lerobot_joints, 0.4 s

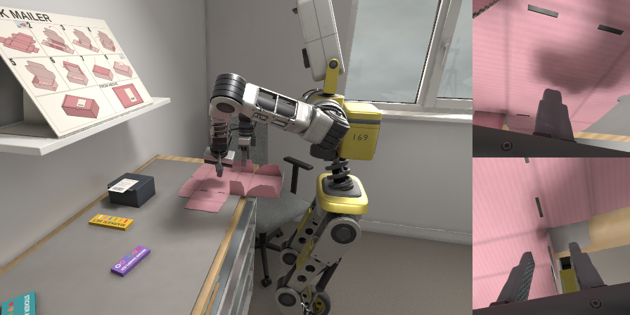R joints 65 37 -73 122 -106 101 80, 345 -109 68, 0 0 -100, 0 -100 0, 45. L joints 114 21 -136 108 -73 25 162, 425 22 58, 12 -41 -91, 99 4 11, 0. Torso joints 431. Base. Camera 136 1031 543, 20 -91 -37, -98 -22 1
{"right_j1.pos": 65.5, "right_j2.pos": 37.2, "right_j3.pos": -73.3, "right_j4.pos": 122.0, "right_j5.pos": -105.9, "right_j6.pos": 100.9, "right_j7.pos": 80.3, "right_grip.pos": 41, "left_j1.pos": 114.2, "left_j2.pos": 20.8, "left_j3.pos": -135.6, "left_j4.pos": 107.7, "left_j5.pos": -73.1, "left_j6.pos": 25.1, "left_j7.pos": 161.8, "left_grip.pos": 0, "t1.pos": 430.8, "forward.pos": 0.0, "left.pos": 0.0, "turn_left.pos": 0.0}

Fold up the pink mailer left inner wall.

{"right_j1.pos": 66.8, "right_j2.pos": 48.7, "right_j3.pos": -69.1, "right_j4.pos": 114.4, "right_j5.pos": -101.0, "right_j6.pos": 96.0, "right_j7.pos": 62.2, "right_grip.pos": 41, "left_j1.pos": 112.8, "left_j2.pos": 17.9, "left_j3.pos": -139.7, "left_j4.pos": 107.1, "left_j5.pos": -78.3, "left_j6.pos": 19.7, "left_j7.pos": 166.9, "left_grip.pos": 0, "t1.pos": 431.6, "forward.pos": 0.1, "left.pos": 0.0, "turn_left.pos": 0.0}
